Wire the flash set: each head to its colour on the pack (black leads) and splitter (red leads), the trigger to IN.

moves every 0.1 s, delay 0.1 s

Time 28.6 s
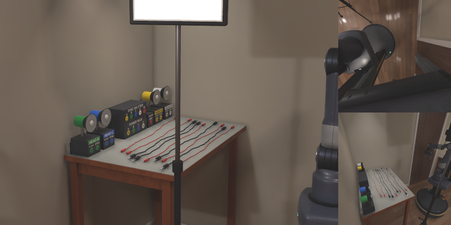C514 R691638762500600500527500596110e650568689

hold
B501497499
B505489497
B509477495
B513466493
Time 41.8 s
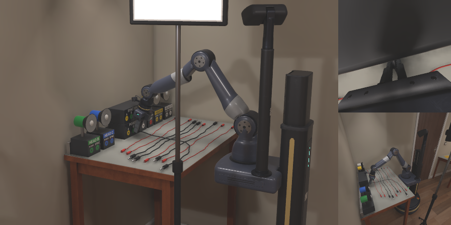C514 R458687877470594516546500589014e540588836

R503499499
R504499499
hold
hold
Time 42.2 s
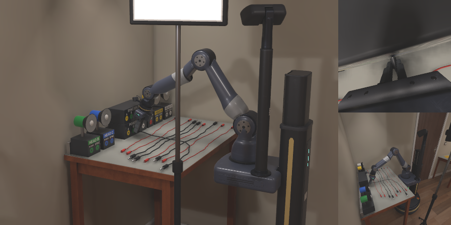C514 R458688877467593517546500589014e541586835

R501499500500500500500
hold
hold
hold
R501499500
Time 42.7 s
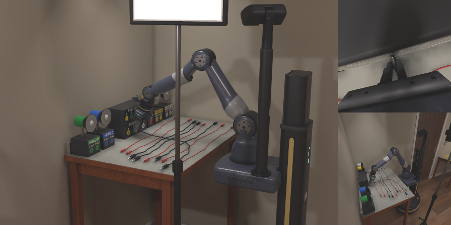C514 R458688877467593517546500589014e541587835

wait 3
R501499500500500500510
R501499500500500500507
hold
hold
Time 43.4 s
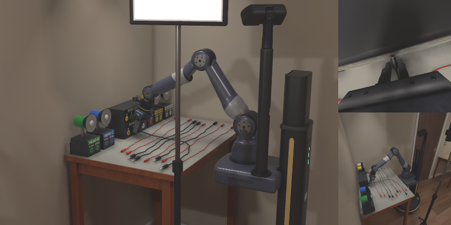C514 R458687877467593517546500589021e541587835

R501497499500500500507
R502490496
R503483491500499501500
R504480481500497501500
R504480471500493500500
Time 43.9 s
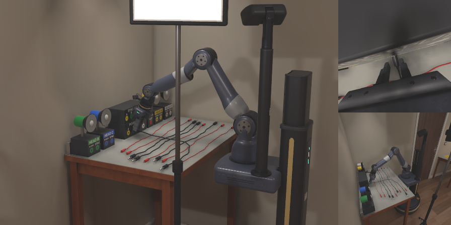C514 R458684875467593517546500589028e543585834

R503483465500487500500
R502487461500480500500
R501492459500476500500
R501495459500474500500
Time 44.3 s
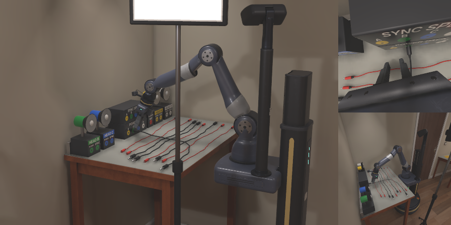C514 R459677863464593512532500595028e549580827

R501495459500473500500
R502497458500472500500
R501498459500473500500
R501499458499473500500
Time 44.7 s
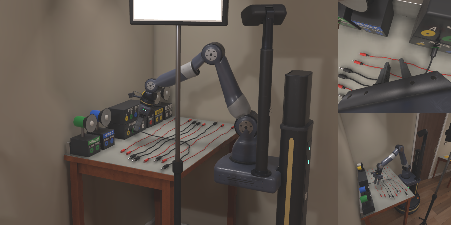C514 R459675842463593496487499599028e551577823

R502500458499473500500
R502500460500473500500
R502501459500473500500
R502502460500473500500
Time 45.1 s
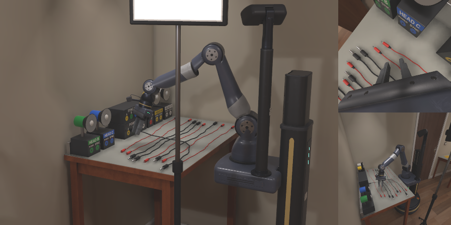C514 R459675826467593482453500588028e550578819

R502503461500473500500
R503505461499475500500
R503509462499479500500
R502512465500484500500
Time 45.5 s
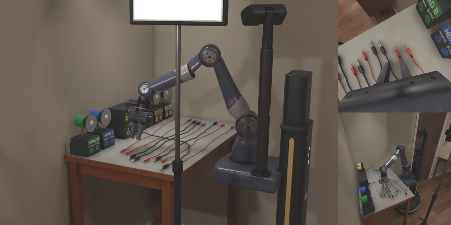C514 R460677806478593470419500558028e546579815

R501515476500491500500
R501514487
R501508495
R501502499
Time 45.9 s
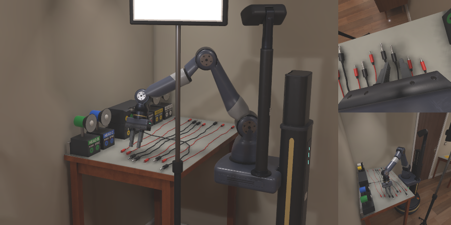C514 R460682795483593467411500545028e541582812

hold
hold
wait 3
R500499501
hold
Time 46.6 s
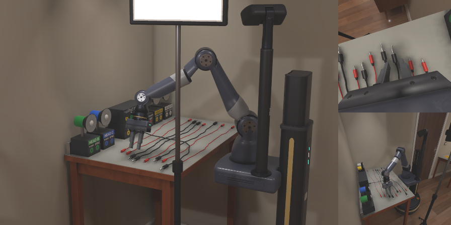C514 R460684794483593466411500545028e541582812

R501499501
hold
R501499500500500500495
R500503498
R499508495500501501500
R499513495500502501500
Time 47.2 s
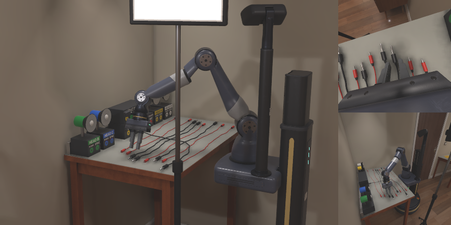C514 R460684794483593466411500545023e541583812

R500516497500502500500
R500515499
R501510500
R501506500
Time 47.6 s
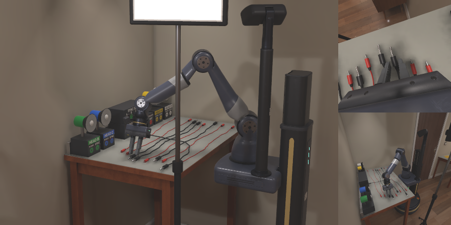C514 R459690792482593467412500547023e538585811

R501503500
hold
hold
R501499501500500500477
hold
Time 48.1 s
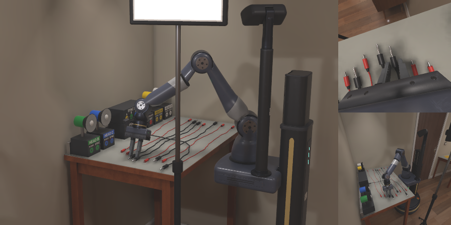C514 R459692792482593467412500547023e537585811

hold
hold
hold
hold
R501491500
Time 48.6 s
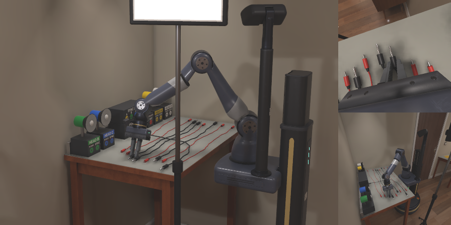C514 R459692792482593467412500547015e537585811

R501482501500501500500
R501472503500506500500
R501465506500511500500
R502459512500517500500
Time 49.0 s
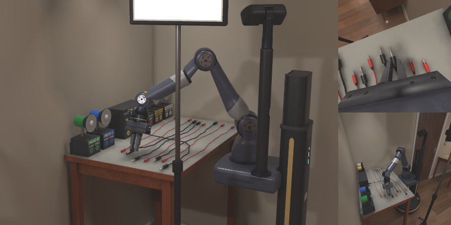C514 R459683793480593468415500553015e541583811

R503457519500522500500
R505460527500525500500
R506466533500525500500
R507474540500525500500
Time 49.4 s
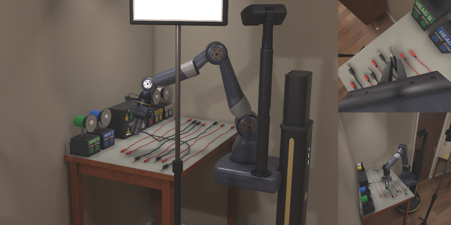C514 R460666803471593477437500578015e553576812

R507481545500526500500
R508489547500526500500
R509495549500525500500
R509500550500525500500
